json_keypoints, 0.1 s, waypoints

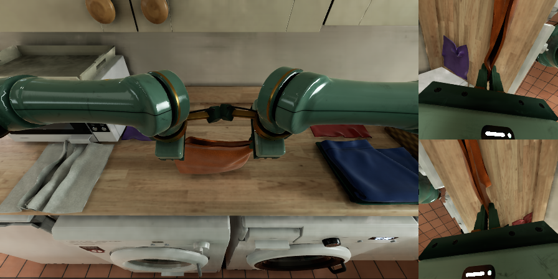R 417 -111 1147, 45 0 -89, 89 0 45, 5. L 415 73 1146, 46 0 -89, -89 0 -46, 7. Base. Head 0 46. Camera 120 0 1465, 70 0 -72, 0 -100 0
{"right": {"points": [362.9, -111.4, 1253.8, 406.4, -111.3, 1141.3, 428.5, -111.3, 1152.6]}, "left": {"points": [359.4, 73.1, 1252.5, 403.1, 73.5, 1139.9, 426.7, 73.4, 1152.2]}, "base": [0.0, 0.0, 0.000], "head": [0.001, 0.799]}

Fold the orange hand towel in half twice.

{"right": {"points": [336.2, -112.1, 1240.4, 372.6, -111.9, 1125.6, 391.5, -111.9, 1133.4]}, "left": {"points": [334.9, 73.5, 1237.4, 369.9, 73.7, 1121.8, 394.9, 73.6, 1132.6]}, "base": [0.1, 0.2, 0.000], "head": [0.001, 0.804]}
